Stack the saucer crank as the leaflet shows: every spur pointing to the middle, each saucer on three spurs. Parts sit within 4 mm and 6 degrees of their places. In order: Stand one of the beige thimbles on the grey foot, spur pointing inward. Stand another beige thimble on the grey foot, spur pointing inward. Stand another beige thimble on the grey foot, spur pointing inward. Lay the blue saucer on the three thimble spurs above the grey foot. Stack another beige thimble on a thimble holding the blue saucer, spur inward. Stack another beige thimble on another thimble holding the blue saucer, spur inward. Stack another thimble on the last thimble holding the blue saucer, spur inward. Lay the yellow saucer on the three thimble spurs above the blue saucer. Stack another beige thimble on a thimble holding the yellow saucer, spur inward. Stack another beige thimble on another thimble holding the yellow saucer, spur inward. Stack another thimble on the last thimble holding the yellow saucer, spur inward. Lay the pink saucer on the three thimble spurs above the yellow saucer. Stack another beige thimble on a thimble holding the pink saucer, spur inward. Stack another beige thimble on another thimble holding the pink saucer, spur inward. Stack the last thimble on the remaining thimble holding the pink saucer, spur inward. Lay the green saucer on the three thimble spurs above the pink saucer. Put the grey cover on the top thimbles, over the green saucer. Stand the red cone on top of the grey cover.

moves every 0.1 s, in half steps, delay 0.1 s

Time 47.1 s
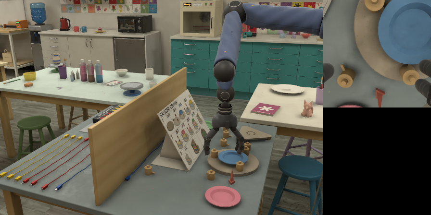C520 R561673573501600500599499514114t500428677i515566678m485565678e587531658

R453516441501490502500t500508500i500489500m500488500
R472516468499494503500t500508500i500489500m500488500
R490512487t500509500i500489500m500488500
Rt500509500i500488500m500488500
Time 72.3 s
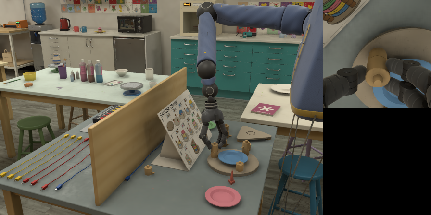C520 R560679605508598481592500538023t500475676i515521678m485521678e564533709

R499496498t500499500i500501500m500501500
R499494498t500498500i500502500m500502500
R502494499t500497500i500503500m500503500
R502492499t500496500i500504500m500504500
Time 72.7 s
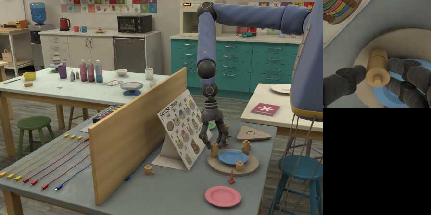C520 R560679605508598481592500538027t500473676i515523678m485523678e564533709

R499478503t500491500i500510500m500511500
R496456506t500488500i500514500m500514500
R489426516502504499500t500492500e521442520
R477400526503512497500t500496500e531418530
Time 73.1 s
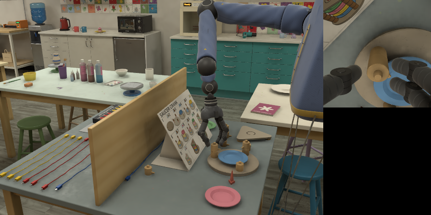C520 R559672606508598481593500538050t500462677i515535678m485534678e566525712

R463388535503520497500e541412535
R450388541504528494500e545414534
R441394545506534494500
R433394547508538493500
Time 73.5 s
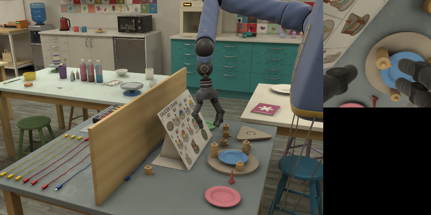C520 R550649615507598482598497522055t500461677i515539678m485538678e575507719

R431398548508542493500
R430402548507544496500e534446514
R428406549507544496500e530448509
R424410552509546495500e524454503
